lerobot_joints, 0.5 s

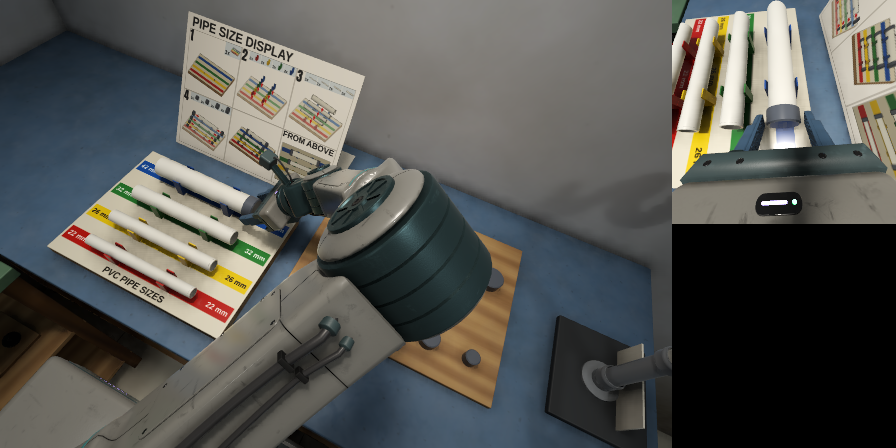R joints 34 57 43 106 18 33 -112, 558 134 866, 0 70 -71, 100 1 0, 57. Torso joints 535. Base. Camera 209 -158 1493, 53 17 -83, 43 -90 9
{"j1.pos": 34.1, "j2.pos": 56.8, "j3.pos": 42.7, "j4.pos": 105.6, "j5.pos": 18.2, "j6.pos": 32.7, "j7.pos": -112.0, "grip.pos": 52, "t1.pos": 535.2, "forward.pos": 0.0, "left.pos": 0.0, "turn_left.pos": 0.0}

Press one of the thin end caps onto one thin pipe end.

{"j1.pos": 40.2, "j2.pos": 52.2, "j3.pos": 44.0, "j4.pos": 107.2, "j5.pos": 17.6, "j6.pos": 38.1, "j7.pos": -112.6, "grip.pos": 52, "t1.pos": 535.1, "forward.pos": 0.0, "left.pos": 0.0, "turn_left.pos": 0.0}
